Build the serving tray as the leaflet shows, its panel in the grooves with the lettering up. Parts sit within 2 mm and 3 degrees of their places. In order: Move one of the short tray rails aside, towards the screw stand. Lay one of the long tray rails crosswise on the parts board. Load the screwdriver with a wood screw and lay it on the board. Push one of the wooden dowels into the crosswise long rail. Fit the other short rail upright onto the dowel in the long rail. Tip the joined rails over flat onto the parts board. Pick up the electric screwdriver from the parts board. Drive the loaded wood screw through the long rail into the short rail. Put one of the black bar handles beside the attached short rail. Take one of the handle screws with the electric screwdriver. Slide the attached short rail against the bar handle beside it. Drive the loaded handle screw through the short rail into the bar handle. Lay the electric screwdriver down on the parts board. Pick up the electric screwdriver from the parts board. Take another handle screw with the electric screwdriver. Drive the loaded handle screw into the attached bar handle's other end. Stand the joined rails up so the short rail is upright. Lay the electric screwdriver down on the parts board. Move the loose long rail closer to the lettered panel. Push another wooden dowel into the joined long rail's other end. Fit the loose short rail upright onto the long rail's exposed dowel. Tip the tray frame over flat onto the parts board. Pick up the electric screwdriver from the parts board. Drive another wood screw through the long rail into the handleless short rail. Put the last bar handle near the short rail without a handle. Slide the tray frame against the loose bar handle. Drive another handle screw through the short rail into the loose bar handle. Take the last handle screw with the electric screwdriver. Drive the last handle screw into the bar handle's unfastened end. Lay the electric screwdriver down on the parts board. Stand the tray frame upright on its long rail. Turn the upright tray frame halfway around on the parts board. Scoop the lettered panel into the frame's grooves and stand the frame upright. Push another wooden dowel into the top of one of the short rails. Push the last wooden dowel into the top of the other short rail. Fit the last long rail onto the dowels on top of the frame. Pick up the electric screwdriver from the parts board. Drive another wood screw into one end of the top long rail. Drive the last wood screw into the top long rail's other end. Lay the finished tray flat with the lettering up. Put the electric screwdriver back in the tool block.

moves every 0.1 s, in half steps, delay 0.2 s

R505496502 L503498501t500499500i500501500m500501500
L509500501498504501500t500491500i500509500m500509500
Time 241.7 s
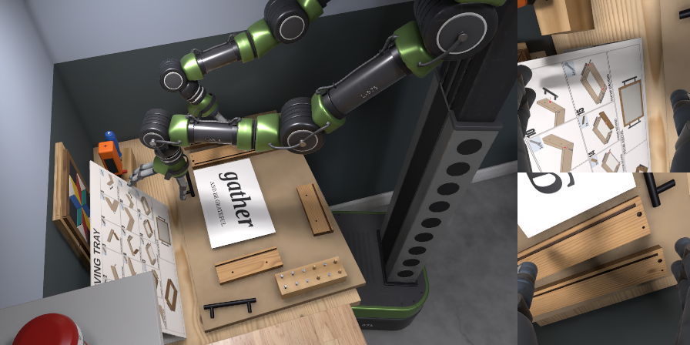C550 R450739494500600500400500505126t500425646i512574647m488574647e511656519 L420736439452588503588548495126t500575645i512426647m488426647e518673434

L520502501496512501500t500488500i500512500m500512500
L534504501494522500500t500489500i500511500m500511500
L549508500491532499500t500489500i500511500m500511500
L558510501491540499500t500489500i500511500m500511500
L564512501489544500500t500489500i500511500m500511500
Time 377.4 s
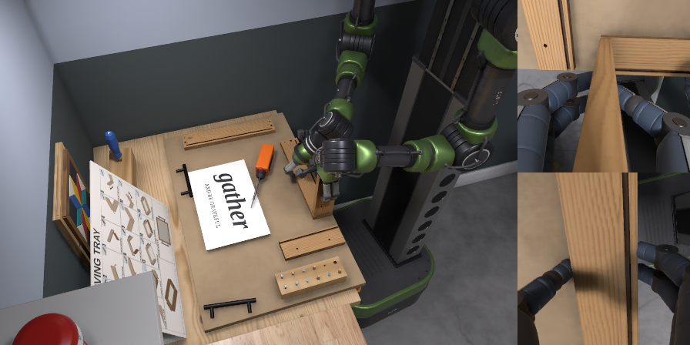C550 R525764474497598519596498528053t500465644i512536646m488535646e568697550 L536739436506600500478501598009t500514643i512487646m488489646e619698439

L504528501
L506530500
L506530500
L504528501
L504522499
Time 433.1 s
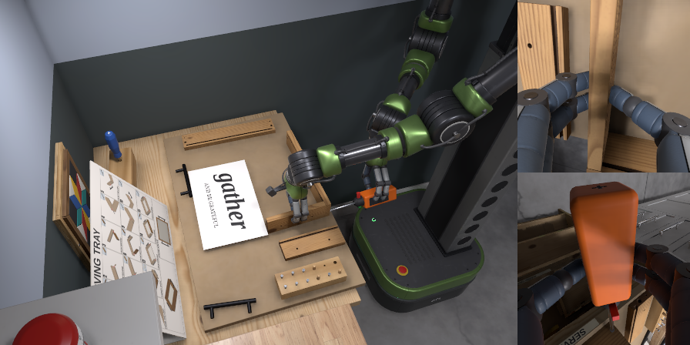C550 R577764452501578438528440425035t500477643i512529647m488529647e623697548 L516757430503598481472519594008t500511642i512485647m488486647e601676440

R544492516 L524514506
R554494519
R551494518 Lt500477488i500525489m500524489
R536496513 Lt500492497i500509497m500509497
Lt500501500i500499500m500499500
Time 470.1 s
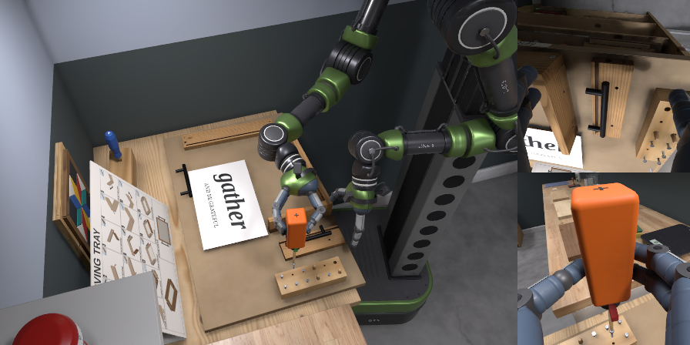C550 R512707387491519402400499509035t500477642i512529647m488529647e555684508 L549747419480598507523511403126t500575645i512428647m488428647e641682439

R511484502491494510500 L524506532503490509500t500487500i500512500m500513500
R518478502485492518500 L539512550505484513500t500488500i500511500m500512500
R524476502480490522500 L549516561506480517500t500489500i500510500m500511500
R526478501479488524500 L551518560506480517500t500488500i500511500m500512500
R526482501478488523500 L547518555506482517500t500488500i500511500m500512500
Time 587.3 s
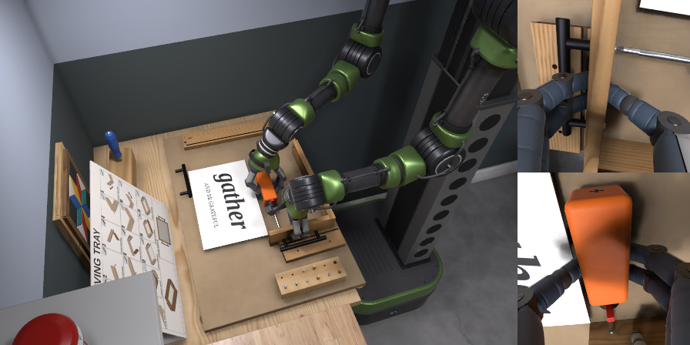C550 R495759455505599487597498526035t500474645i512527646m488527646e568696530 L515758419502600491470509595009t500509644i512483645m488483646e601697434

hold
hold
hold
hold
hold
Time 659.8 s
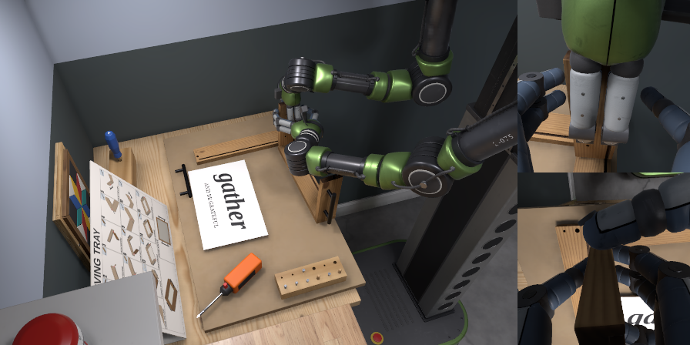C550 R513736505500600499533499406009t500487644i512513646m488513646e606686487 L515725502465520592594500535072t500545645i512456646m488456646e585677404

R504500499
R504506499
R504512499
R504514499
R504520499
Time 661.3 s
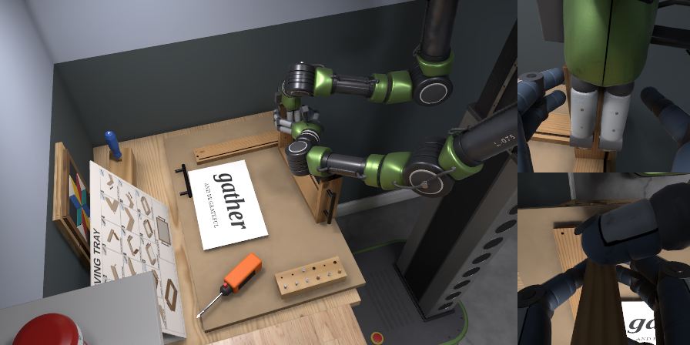C550 R513740505499600499533500406009t500488643i512513646m488514646e606686487 L515725502465520592594501535072t500545645i512456646m488456646e584677404

R506526498
R506528498
R506530498
R506532498
R506532498
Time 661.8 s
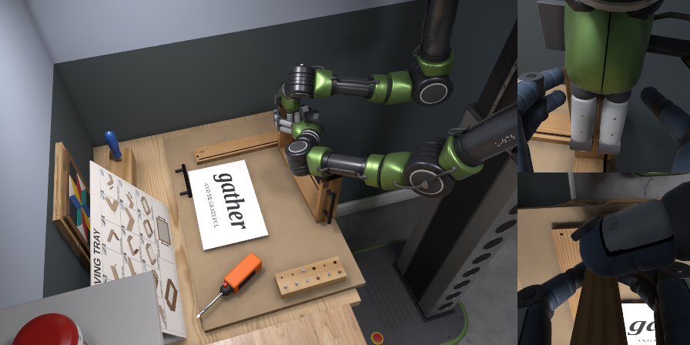C550 R513741505499600500533500406009t500488643i512513646m488514646e606686487 L515725502465520592594501535072t500545645i512456646m488456646e584677404

R506532498
R506532498
R506534498
hold
R506534498
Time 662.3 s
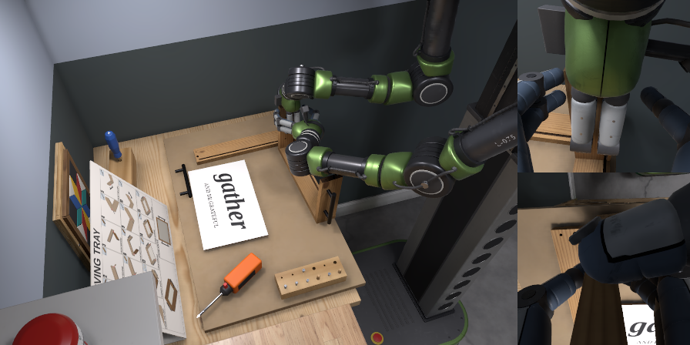C550 R513742505499600500533500406009t500488643i512513646m488514646e605686487 L515725502465520592594501535072t500545645i512456646m488456646e584677404

R506534498
R506536498
hold
hold
R506536498
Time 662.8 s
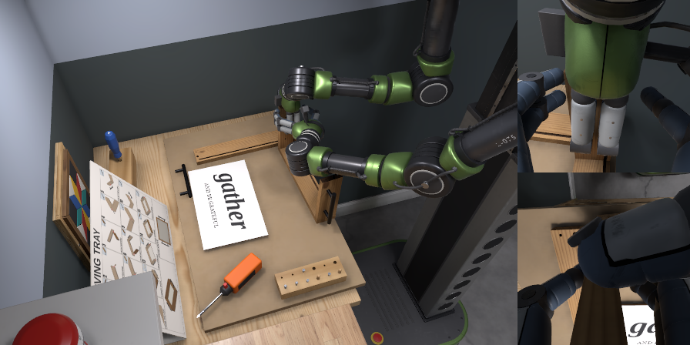C550 R513743505499600500533500406009t500488643i512513646m488514646e605686487 L515725502465520592594501535072t500545645i512456646m488456646e584677404

hold
hold
hold
R506538498
hold
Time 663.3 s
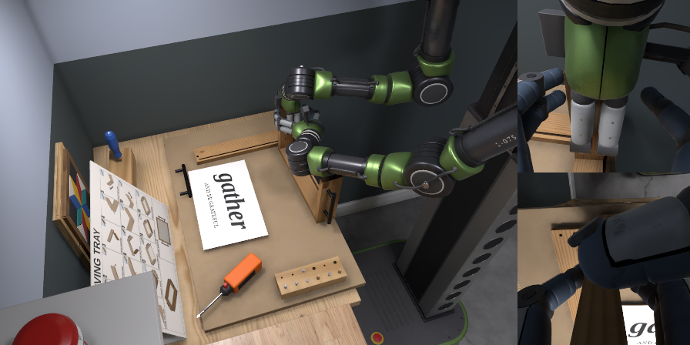C550 R513743505499600500533500406009t500488643i512513646m488514646e605686487 L516725502465520592594501535072t500545645i512456646m488456646e584677404

hold
R506536498
hold
hold
R506528498 L504500486
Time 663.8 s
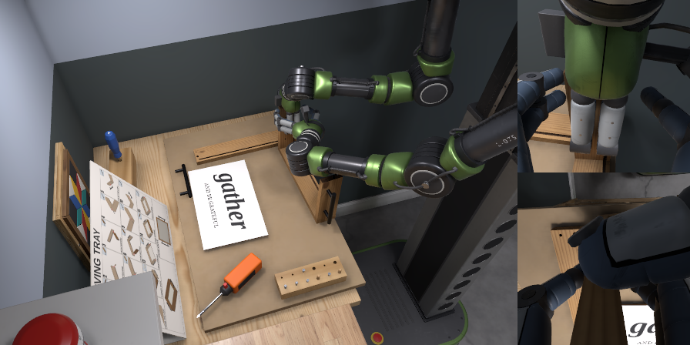C550 R513743505499600500533500406009t500488643i512513646m488514646e605686487 L516725502465520592594501535072t500545645i512456646m488456646e584677404

R506520498 L510496469
R506518498 L517494452
Rt500526485i500477489m500477489 L519488446
R506518498t500509496i500492497m500492497 L520488448
Rt500499500i500501500m500501500 L518490455500500500500
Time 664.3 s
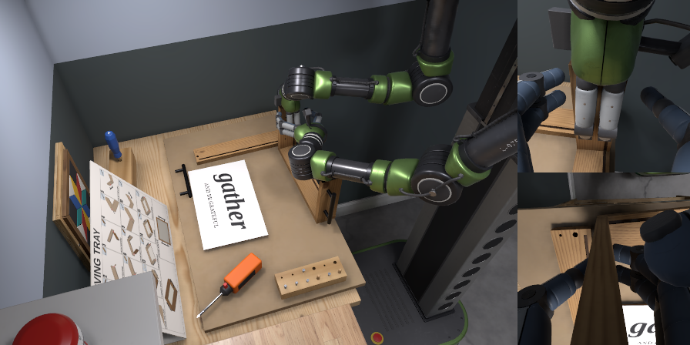C550 R513742505499600499533500405009t500488643i512513646m488514646e606686487 L518724496465520591593500536072t500545645i512456646m488456646e590680399

Rt500498500i500502500m500502500 L511494471
Rt500498500i500503500m500503500
Rt500497500i500504500m500504500
Rt500491501i500508500m500508500 L502500499
Rt500490501
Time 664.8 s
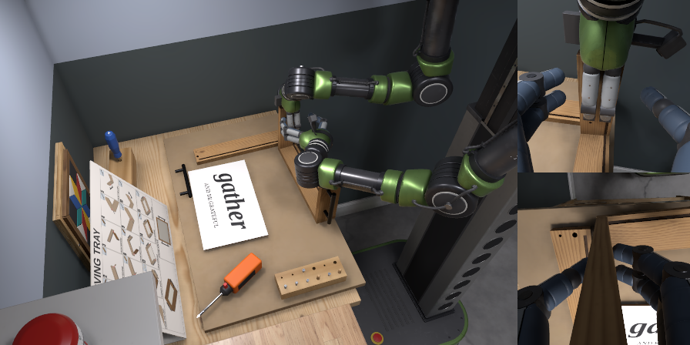C550 R513743505499600499533500405018t500483643i512518646m488518647e606686487 L520722490465520591593501536072t500545645i512456646m488456646e595683395

Rt500494501
Rt500497501
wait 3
L500502500
L498502501
L496502501
hold
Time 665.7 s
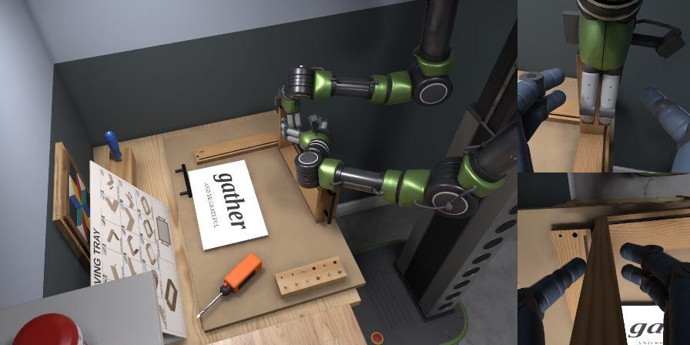C550 R513743505499600499533500405032t500475645i512524646m488524647e606686487 L520723490465520591593500536072t500545645i512456646m488456646e595683395

hold
hold
R504492499
R504466499
R504434499
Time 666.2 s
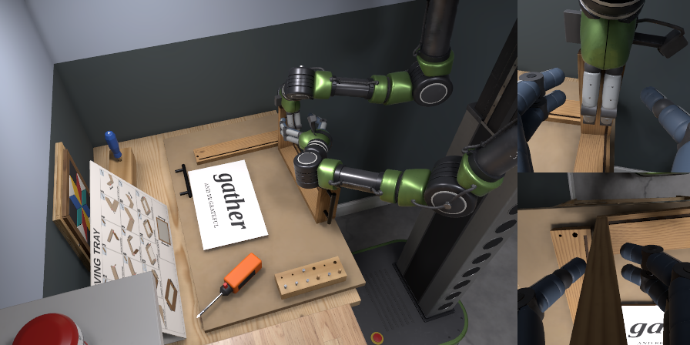C550 R513742505499600499533500405032t500475645i512524646m488524647e606686487 L519723490465520591593500536072t500545645i512456646m488456646e594683395

R502408499
R504394499
R503394497 L506500498
R503408497
R501428497
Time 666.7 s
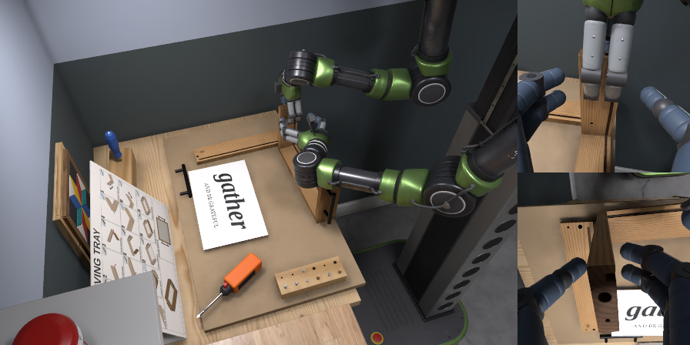C550 R514726505499600499533500406032t500475645i512524646m488524647e604686487 L519723490465520591593500536072t500545645i512456646m488456646e595683395

R502456499
hold
hold
hold
R504498499
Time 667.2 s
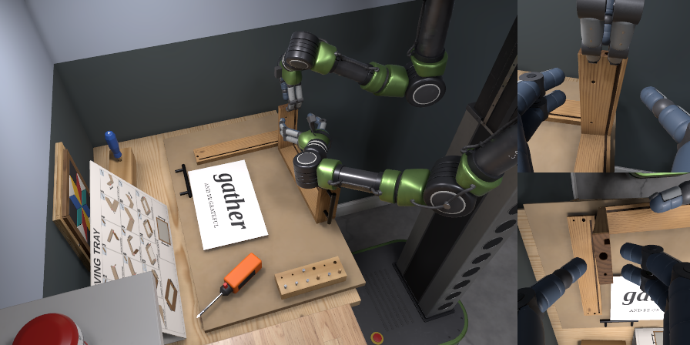C550 R513716505500600499533500406032t500475645i512524646m488524647e602687487 L519723490465521591593500536072t500545645i512456646m488456646e595683395

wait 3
R502500499
hold
hold
R498480488497492503500t500499500i500501500m500501500 L499490479497494497500t500492500i500509500m500509500
R493458475494486506500 L493482456492490494500t500488500i500512500m500512500
R485430459488476513500 L488470424485484488500t500488500i500512500m500512500
R478416444483470517500 L488464407484480485500t500488500i500512500m500512500
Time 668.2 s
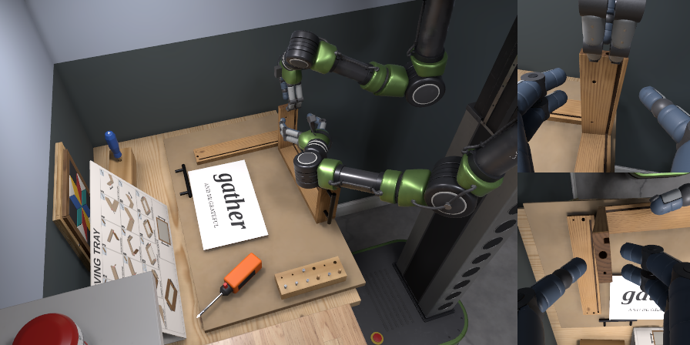C550 R513714504498600498536499407033t500474645i512524646m488525647e601687487 L519722488463523590593500538060t500539646i512462646m488462646e597683394

R471420432479466518500 L507468419490482483500t500496500i500503500m500503500
R467434420476462517500 L531474451497486484500t500483495i500513497m500513497
R464458411476462517500 L540476505506490498500t500496500i500505500m500505500
R461480403476460517500 L536472549511494513500t500486496i500511498m500511498
R458494394474460518500 L525470565512494521500t500504502i500499501m500499501
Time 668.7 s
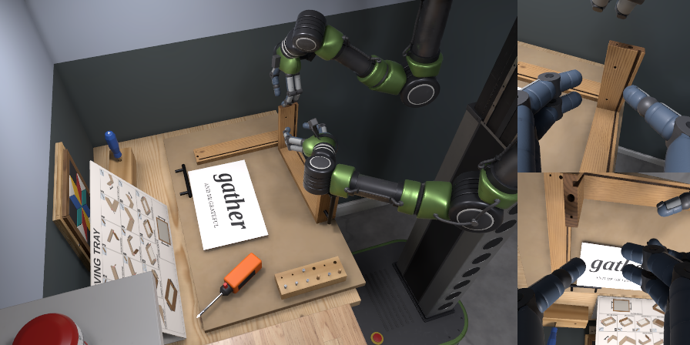C550 R506699487489598481559491420034t500474645i512525646m488525647e597687487 L521716476456531584587494548029t500522644i512476645m488476645e608686387

R458500390474462518500 L516472556510496522500i500498501m500498501
R462498386474464518500 L510482533
R467494391477468519500
R476490409480474516500 L503496503
R483490430486480514500
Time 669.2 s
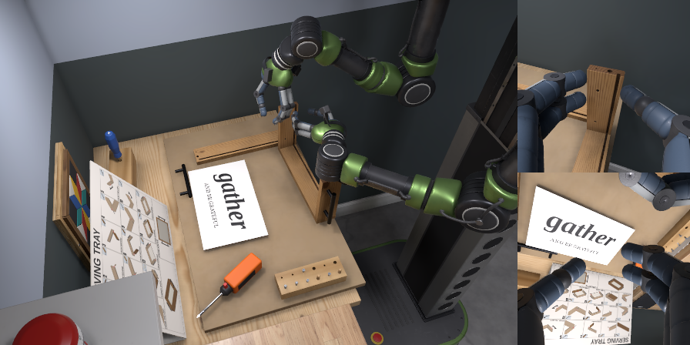C550 R498699467485592464578488438034t500474645i512525646m488525647e594687488 L523712485451522584587501550033t500525645i512475646m488475646e610687387

R492492458490488508500
R497496480
hold
hold
hold
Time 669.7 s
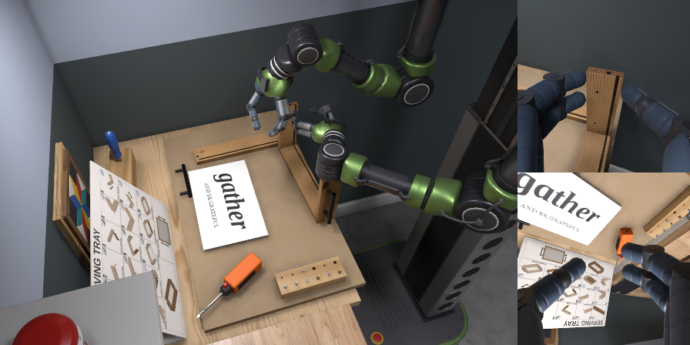C550 R495697457484588456584489447034t500474645i512525646m488525647e593687488 L523711485451522584587501550033t500526645i512475646m488475646e610687387

hold
hold
L503498497
hold
L504498499
L504498499
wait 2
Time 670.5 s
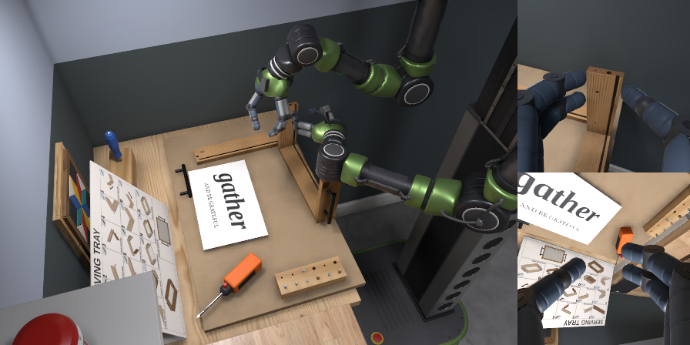C550 R495697458484588456584489447034t500474645i512525646m488525647e593687488 L523711484451522584587501550033t500526645i512475646m488475646e610687387

B498498500
B493492500
B485482500
B478472500
B471464500
B465458500
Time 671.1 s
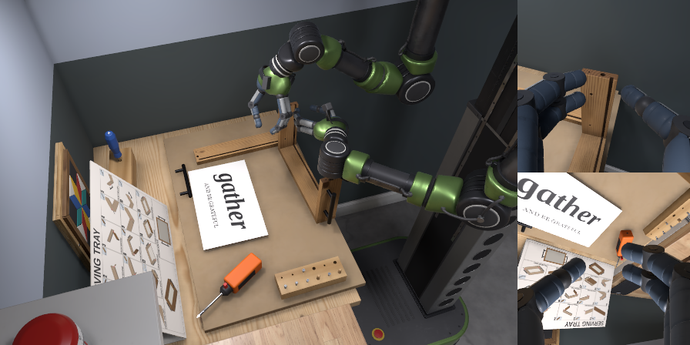C550 R498697464484589457584489446034t500474645i512525646m488525647e597687496 L526711490451521585587500550033t500526645i512475646m488475646e614687395

B460453500
B458449500
B457448501
B458448501
B460451500
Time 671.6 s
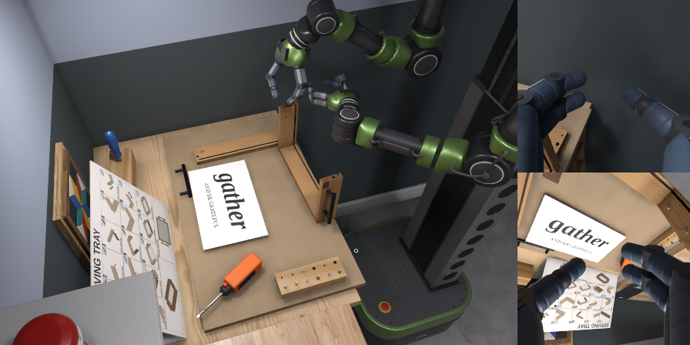C550 R511697495484588456584489447034t500474645i512525646m488525647e609687525 L539711522451522584587501550033t500526645i512475646m488475646e626687424

B463455500
B467461500
B474468500
B481477500
B489487500
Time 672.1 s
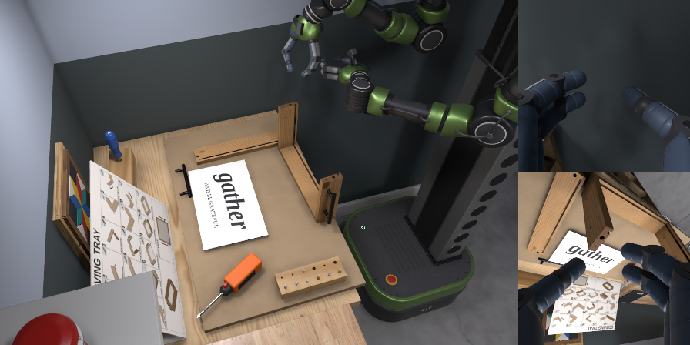C550 R522697522484588455584488447034t500474645i512525646m488525647e620688551 L551711549451522584586501550033t500526645i512475646m488475646e637687451

hold
hold
hold
hold
hold
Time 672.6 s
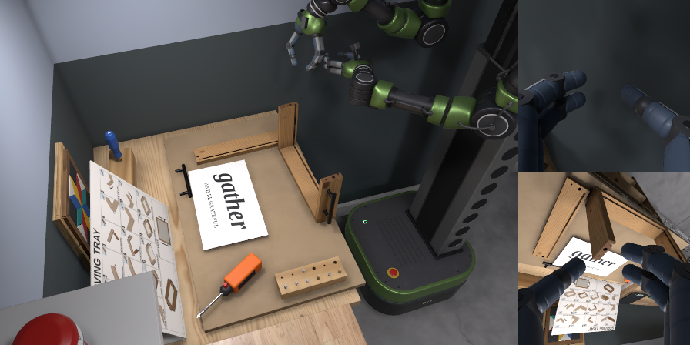C550 R523697524484588456584489447034t500474645i512525646m488525647e622687555 L552711551451521584586500550033t500526645i512475646m488475646e639687455

hold
hold
hold
hold
R503502490495504498500 L502504476501492502500
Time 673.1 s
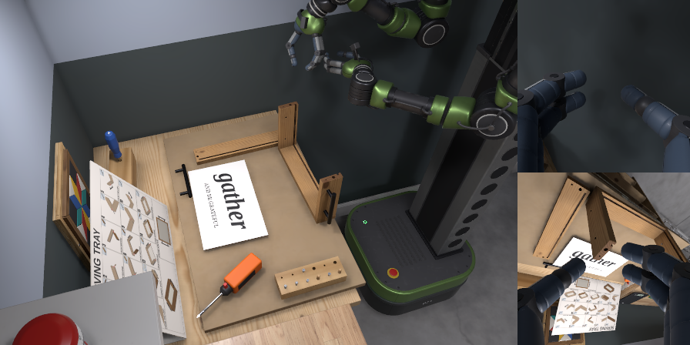C550 R524697525484588456584488447034t500474645i512525646m488525647e622687555 L552711552451522584587501550033t500526645i512475646m488475646e639687455

R505504485489510493500 L505512454501484504500
R509508478479518488500 L509522425501472504500
R511510471474522486500 L511526405502464506500
R513512466469526484500 L511530388503456508500
R513514464468528482500 L509532378503454508500
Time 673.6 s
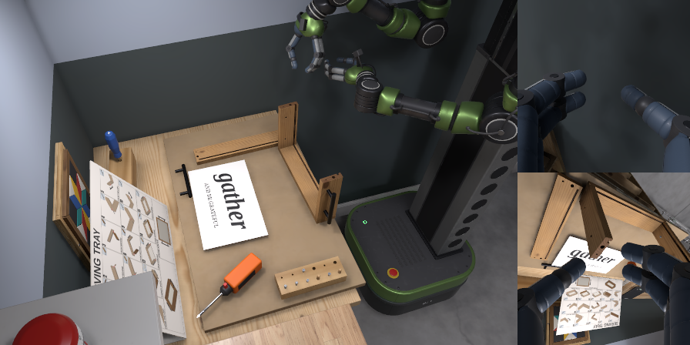C550 R524699522485585449578479442034t500474645i512525646m488525647e622687555 L552714542440520578580502561033t500526645i512475646m488475646e648688450

R513516464465528480500 L508534374503452508500
R511518464465528480500 L506536375503452508500
R511520466465528479500 L507536376503450509500
R512518468465528479500 L507536376503450509500
R513520472467528478500 L507536376503450508500
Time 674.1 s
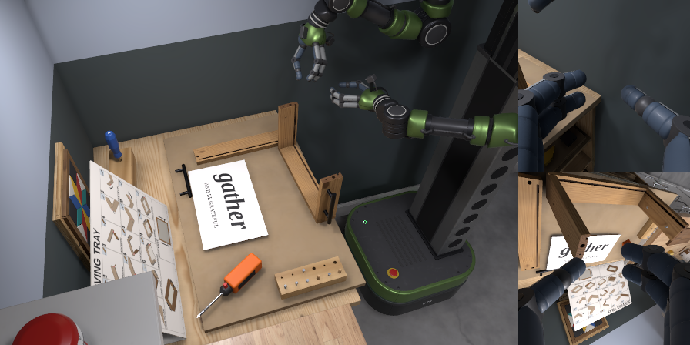C550 R526702514484572433561454436034t500474645i512525646m488525647e624687556 L553721516417515554555504583033t500526645i512475646m488475647e666686443

R514520474467528478500 L505536377503450508500
R514522474467526478500 L505536377503450508500
R513524476467526478500 L503534378503452508500
R513524478467526478500 L502534376503452508500
R512526481467528478500 L502536376503452508500
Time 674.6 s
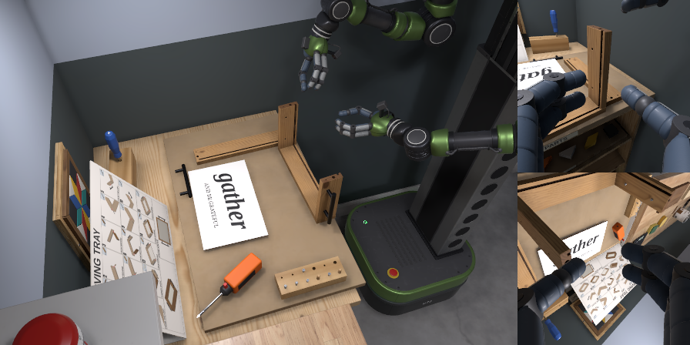C550 R529706508480558421540431440034t500474645i512525646m488525647e628687556 L553728490403509523524504597033t500526645i512475646m488475647e678683442

R513526483467528478500 L501536377503450508500
R514528485468528475500 L501536377503450508500
R512526485468528475500 L498536375503450508500
R512528487468526475500 L498534375503450508500
R511528490469528477500 L498532382503452508500
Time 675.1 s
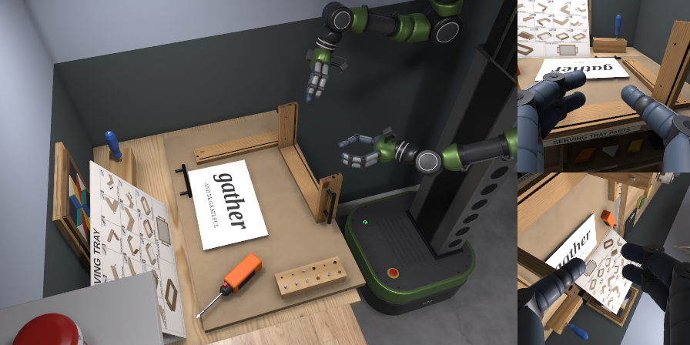C550 R531711504472542414516413452034t500474645i512525646m488525647e633686557 L553736463401504490490503599033t500526645i512475646m488475647e680683447

R512530492469528477500 L497530391503456508500
R512530492468528475500 L497524410502464506500
R513530493468528475500 L497518431501472504500
R511530494468528475500 L498508458
R511530496468528475500
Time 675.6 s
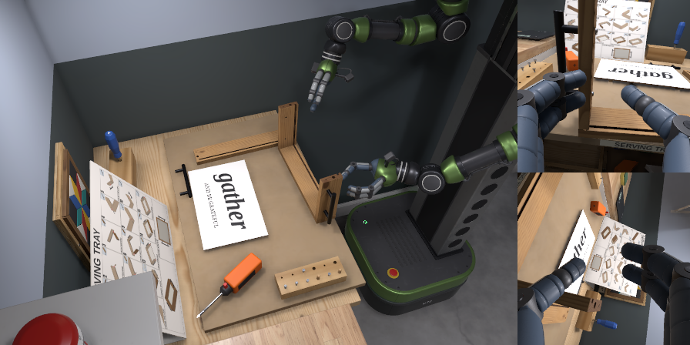C550 R532717502460528413492404473034t500474645i512525646m488525647e639685557 L553742442407501462462500593033t500526645i512475646m488475647e676684450

R510528499467526478500
R510528499467526478500
R509528501467528478500
R507530502469528477500
R507530502469528477500
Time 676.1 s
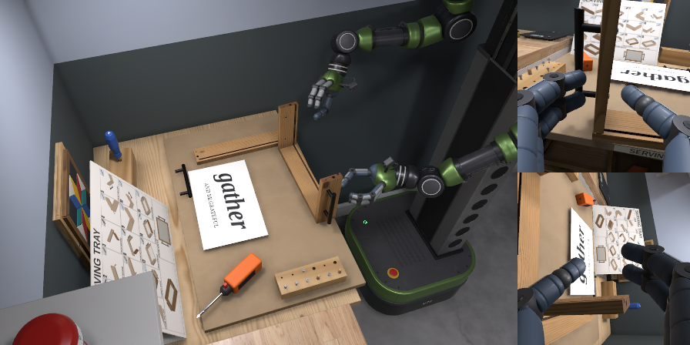C550 R534723501447516417473404499034t500474645i512525646m488525647e643684557 L553742439409500459459500591033t500526645i512475646m488475647e675684451

R505528502467528478500
R505526502467528478500
R504526505465526479500
R504526505465526479500
R502526506465526479500
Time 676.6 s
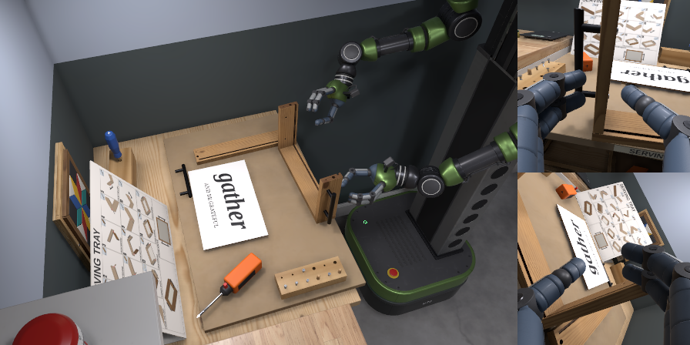C550 R534728502433507426461412528034t500474645i512525646m488525647e646683558 L553742439409500459459500591033t500526645i512475646m488475647e675684451

R500524506465526479500
R500524506464526481500
R498522507464526481500
R498522507464526481500
R496520508464524481500
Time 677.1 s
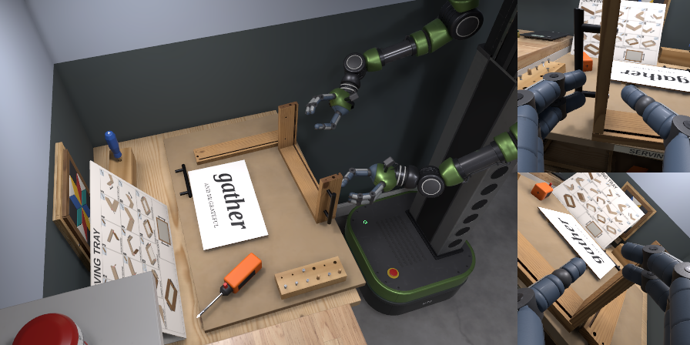C550 R534734503420500440457432559034t500474645i512525646m488525647e647683559 L553742439409500459459500591033t500526645i512475646m488475647e675684451

R496520508462524482500
R494518508462524482500
R493518509460522483500
R493518509460522483500
R491516510460522483500
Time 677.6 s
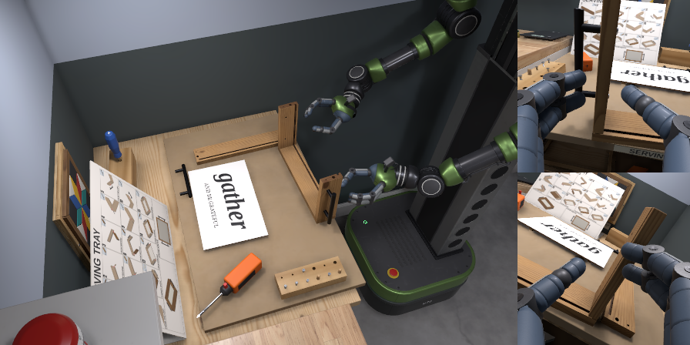C550 R533737505411497454460454579034t500474645i512525646m488525647e645683561 L553742439409500459459500591033t500526645i512475646m488475647e675684451

R491516510460520483500
R491514510460520483500
R491514510462518484500
R491512510465518485500
R492510507472514487500
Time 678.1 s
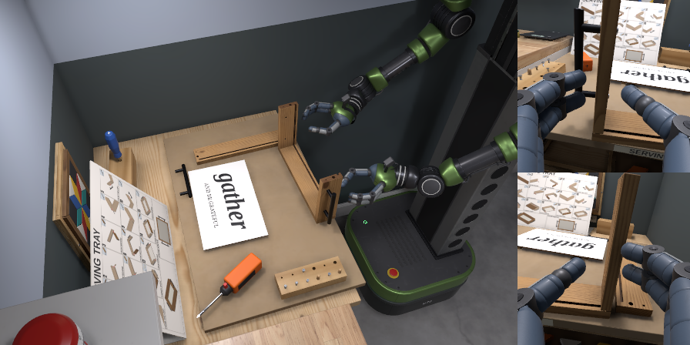C550 R530741507405498468469484594034t500474645i512525646m488525647e641684562 L553742439409500459459500591033t500526645i512475646m488475647e675684451

R496508506477510489500
hold
hold
hold
hold
